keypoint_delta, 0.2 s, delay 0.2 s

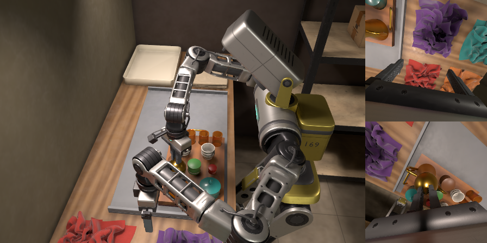R -24 848 796, 0 100 0, -63 0 78, 15. L -89 811 554, 0 100 0, -10 0 -99, 110. Base. Camera 1063, 0 65 76, 100 0 0

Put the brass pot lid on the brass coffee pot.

R499508500497499506505499495 L500500500 B500500500
